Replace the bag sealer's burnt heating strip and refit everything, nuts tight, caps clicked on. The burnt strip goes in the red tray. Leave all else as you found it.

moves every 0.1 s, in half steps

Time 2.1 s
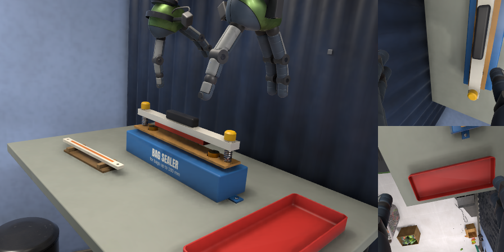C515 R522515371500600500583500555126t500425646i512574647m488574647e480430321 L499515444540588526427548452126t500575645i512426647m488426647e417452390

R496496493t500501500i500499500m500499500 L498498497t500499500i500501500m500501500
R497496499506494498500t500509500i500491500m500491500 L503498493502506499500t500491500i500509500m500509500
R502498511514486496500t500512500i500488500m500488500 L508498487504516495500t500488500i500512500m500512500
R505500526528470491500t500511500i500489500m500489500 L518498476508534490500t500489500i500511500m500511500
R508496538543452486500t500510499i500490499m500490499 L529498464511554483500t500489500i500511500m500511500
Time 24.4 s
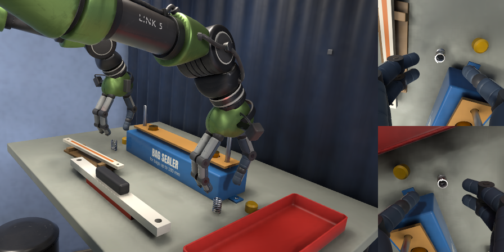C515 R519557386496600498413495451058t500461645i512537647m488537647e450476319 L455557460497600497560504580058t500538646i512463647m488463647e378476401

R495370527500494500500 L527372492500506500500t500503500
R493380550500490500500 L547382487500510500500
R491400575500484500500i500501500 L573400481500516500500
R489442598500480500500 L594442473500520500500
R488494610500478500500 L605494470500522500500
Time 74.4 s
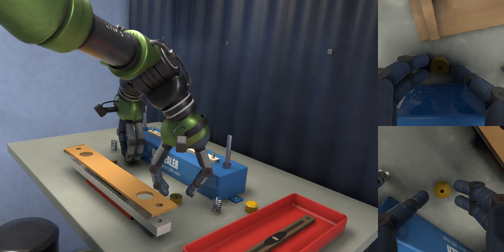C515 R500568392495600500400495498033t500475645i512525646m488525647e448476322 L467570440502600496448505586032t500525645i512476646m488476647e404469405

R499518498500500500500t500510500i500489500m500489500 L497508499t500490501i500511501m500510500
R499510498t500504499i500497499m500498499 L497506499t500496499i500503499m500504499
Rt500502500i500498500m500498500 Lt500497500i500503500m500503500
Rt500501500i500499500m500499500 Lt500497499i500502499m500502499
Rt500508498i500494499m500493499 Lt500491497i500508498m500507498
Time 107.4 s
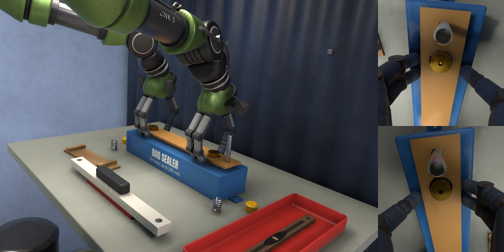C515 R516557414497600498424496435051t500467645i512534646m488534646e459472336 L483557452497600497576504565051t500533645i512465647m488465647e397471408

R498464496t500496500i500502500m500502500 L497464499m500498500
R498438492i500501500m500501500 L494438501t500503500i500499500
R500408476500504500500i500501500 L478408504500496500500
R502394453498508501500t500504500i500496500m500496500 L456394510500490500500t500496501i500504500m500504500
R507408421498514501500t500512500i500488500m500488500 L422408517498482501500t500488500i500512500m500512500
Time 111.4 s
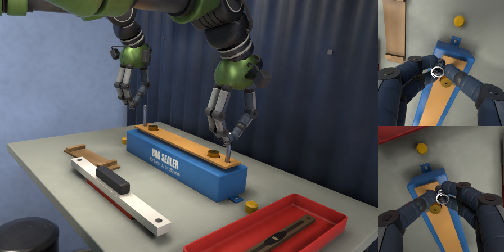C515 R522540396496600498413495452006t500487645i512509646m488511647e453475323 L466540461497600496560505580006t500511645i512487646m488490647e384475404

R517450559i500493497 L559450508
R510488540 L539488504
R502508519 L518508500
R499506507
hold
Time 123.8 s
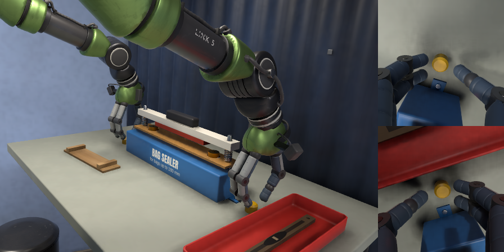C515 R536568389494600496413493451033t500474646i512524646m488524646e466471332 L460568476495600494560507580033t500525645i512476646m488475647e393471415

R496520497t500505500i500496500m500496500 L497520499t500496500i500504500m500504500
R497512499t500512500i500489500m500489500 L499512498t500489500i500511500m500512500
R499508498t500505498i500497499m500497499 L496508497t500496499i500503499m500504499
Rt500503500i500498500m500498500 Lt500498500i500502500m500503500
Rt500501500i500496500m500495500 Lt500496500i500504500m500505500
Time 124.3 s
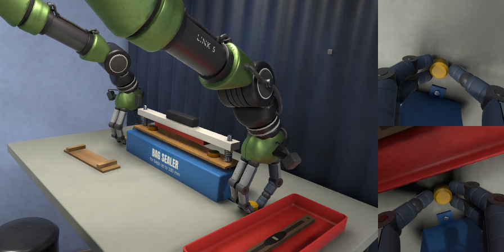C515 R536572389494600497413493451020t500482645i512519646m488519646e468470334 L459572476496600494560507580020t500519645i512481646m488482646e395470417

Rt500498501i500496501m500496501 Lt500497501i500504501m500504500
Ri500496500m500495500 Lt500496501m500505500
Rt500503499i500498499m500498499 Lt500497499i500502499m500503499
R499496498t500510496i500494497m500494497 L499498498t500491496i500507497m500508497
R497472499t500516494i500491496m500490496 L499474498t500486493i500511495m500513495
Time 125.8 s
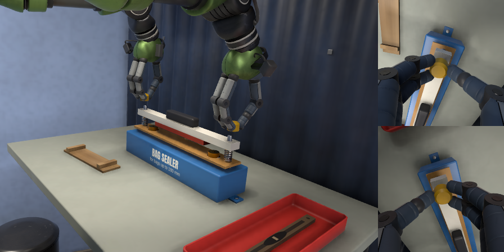C515 R525537404494600496413493451014t500484644i512516646m488516646e458473330 L473536464495600495560507580014t500515644i512484646m488484647e391473408

L506512490
hold
hold
hold
R500502500 L500500500
L500502500
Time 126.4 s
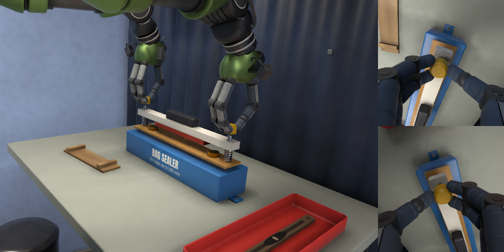C515 R524539405494600497413493451014t500484644i512516646m488516646e458473331 L475538462496600494560507580014t500515644i512484646m488484647e392473408

R498504501 L500504500
R498504501 L498506501
R497508499 L497510499
R499512498 L497512499
R499514498 L499512498
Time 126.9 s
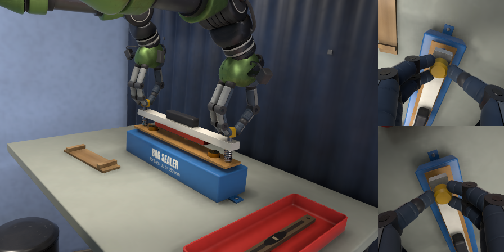C515 R524540405494600497413493451014t500484644i512516646m488516646e459473331 L475540463496600494560507580014t500515644i512484646m488484647e392473408

R499510498 L499510498
hold
hold
R497500499
hold
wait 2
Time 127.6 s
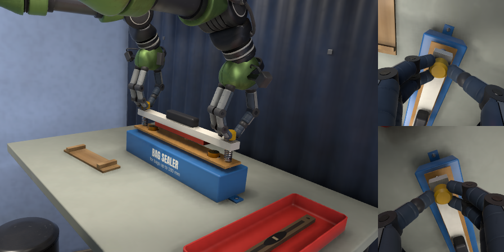C515 R525542405494600497413493451014t500484644i512516646m488516646e459473331 L475541463496600494560507580014t500515644i512484646m488484647e392473408

Rt500510497i500492497m500491497 Lt500490497i500510497m500511496
Rt500503499i500497499m500497499 Lt500497499i500503499m500504499
Rt500499500i500501500m500501500 Lt500501500i500499500m500499500
Rt500498500i500502500m500502500 L499500498t500502500i500498500m500498500
Rt500497500i500503500m500503500 Lt500503500i500497500m500497500
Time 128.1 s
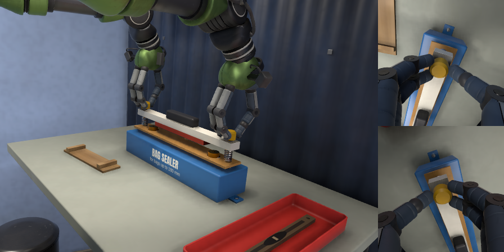C515 R524542405494600497413493451018t500482645i512517646m488517647e459473331 L475541463496600494560507580018t500518645i512483647m488483647e392473408

Ri500504500m500504500 Lt500503500i500496500m500496500
R499500498t500498500m500503500
Rm500503500 Lm500496500
Rt500498500 Lt500502500
Ri500501500 Li500499500m500499500
Rt500498501 Lt500502501
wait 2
R500496500 L498496501
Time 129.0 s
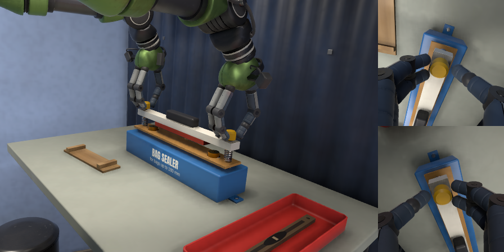C515 R524542405494600497413493451027t500477646i512521646m488522647e459473331 L475542463496600494560507580028t500523646i512478647m488478647e392473408

R498492501 L497492499
R497484499 L497484499
R497478499 L496478497
R498476496502500495500 L496476497503500496500
R496478495503500492500t500505500i500496500m500496500 L496480495506500495500t500495500i500504500m500505500
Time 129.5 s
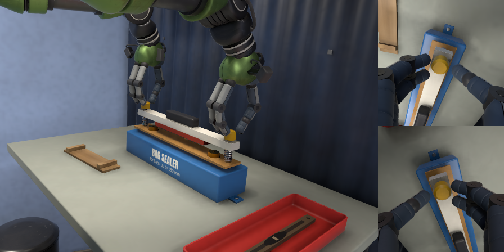C515 R525539405495600497413494451027t500477646i512521646m488522647e458473331 L475538463496600495560506580028t500523646i512478647m488478647e392473407

R495484494504500494500m500495500 L496486495506500495500t500494500i500505500m500506500
R496490495t500505500i500496500m500495500 Lt500494500i500505500m500506500
Rt500505500i500496500m500495500 Lt500494500i500505500m500506500
R500500500t500505500i500496500m500495500 L499500498t500494500i500505500m500506500
R500506500t500505500i500496500m500495500 L499506498t500494500i500505500m500506500
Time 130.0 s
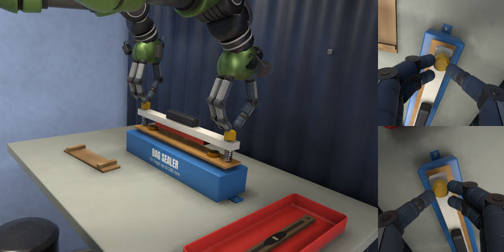C515 R524537405497600499413497451013t500485646i512516646m488515647e457474329 L474537462498600498560503580012t500514646i512485647m488486647e390474406

R500510500t500505500i500496500m500495500 L499510498t500494500i500505500m500506500
R497514499t500505500i500496500m500495500 L497514499t500494500i500505500m500507500
R497518499t500505500i500496500m500495500 L497518499t500494500i500505500m500506500
R496522497t500506499i500496500m500499499 L496524497t500498499i500501499m500504498
R496528497t500507497i500495498m500493497 L495532498t500493496i500505497m500507496
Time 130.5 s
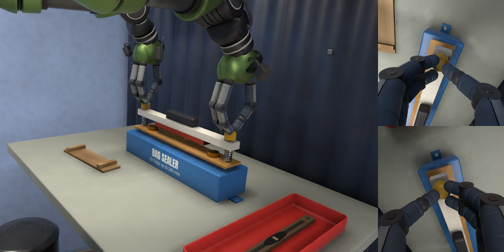C515 R524539405498600499413498451005t500490646i512513647m488512648e457473330 L474538462499600498560502580003t500509647i512489647m488490648e390473406

R496532497t500519489i500485493m500483492 L496536497
R496534497t500529481i500475487m500473486 L496538497t500493497
Rt500533478i500472485m500470484 L496538497i500505499
R496532497t500532478
hold
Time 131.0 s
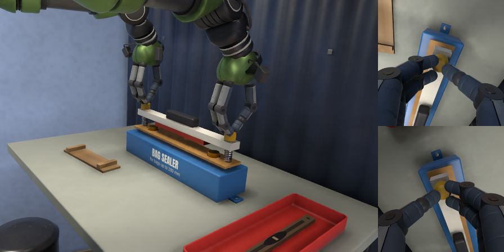C515 R524539405498600500413498451005t500491644i512513647m488513647e458473331 L475538462500600499560501580004t500509645i512488646m488489647e391473407

hold
R496516497 L496522497
R496496497t500532479 L495502498t500494498
R496460495t500517490i500487493m500485492 L495466498t500506501i500494502m500496501
R495422489500502500500t500483502i500516501m500516501 L490428498t500528503i500474503m500474502
R494392463500506500500t500463503i500531502m500538500 L462400498500494500500t500543501i500462501m500459500
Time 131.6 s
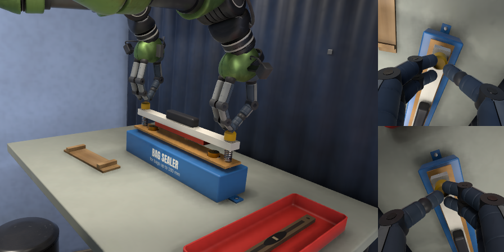C515 R525535405497600498413497451000t500496641i512510645m488509645e457474329 L475534463498600497560503580017t500517647i512482648m488484648e390474406

R486396427498510501500t500451504i500543502m500543502 L425400496498490501500t500537499i500465499m500463499
R484426395497516504500t500467500i500530499m500529499 L393426498496484502500
R486454381498518505500m500513498 L383454505495482503500
R491482392498516505500t500494499 L393482508495484504500
R494498417497512504500 L417498506495488504500
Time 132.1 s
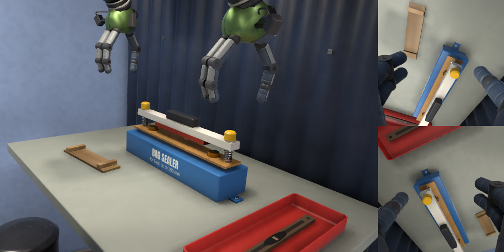C515 R522519385495600499408495461088t500447646i512552647m488552647e449476318 L454519463498600495551505586089t500553646i512448647m488447647e378476400

R497504451496508502500 L451504503t500501500
R498502477 L476502500
L491500500501498502500
hold
hold
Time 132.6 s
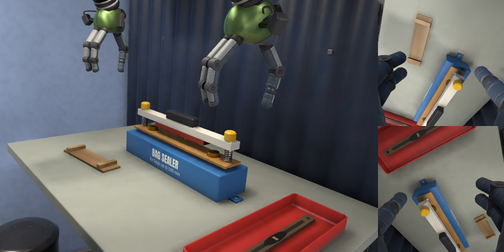C515 R522520379494600497407493464090t500446645i512553647m488553647e447476315 L448520464497600494548507587090t500554646i512448647m488447647e374476398

hold
hold
hold
L499500498
hold
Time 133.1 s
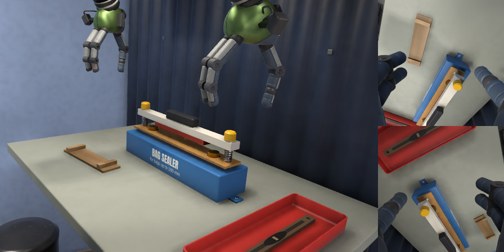C515 R522520379494600497407493464090t500446645i512553647m488553647e447476315 L448520464496600494548507587090t500554646i512448647m488447647e374476398

hold
hold
hold
hold
hold
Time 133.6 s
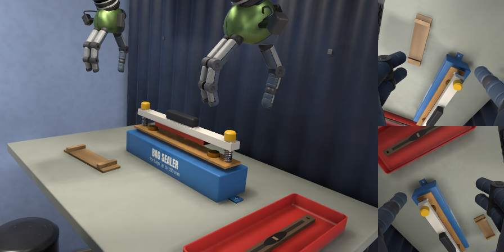C515 R522520379494600497407493464090t500446645i512553647m488553647e447476315 L448520464496600494548507587090t500554646i512448647m488447647e374476398

done
